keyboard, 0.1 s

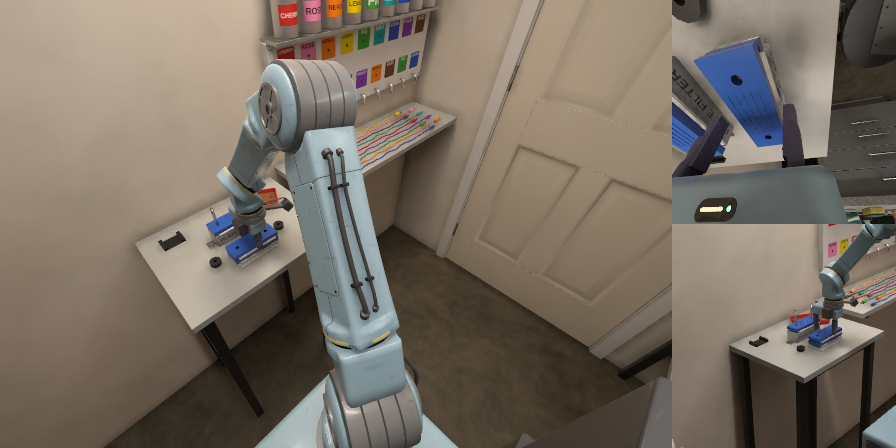R -199 575 531, 0 100 0, 69 0 -72, 68. Base. Camera 635, 0 69 72, 100 0 0

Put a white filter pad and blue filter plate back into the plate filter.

> f8 w1
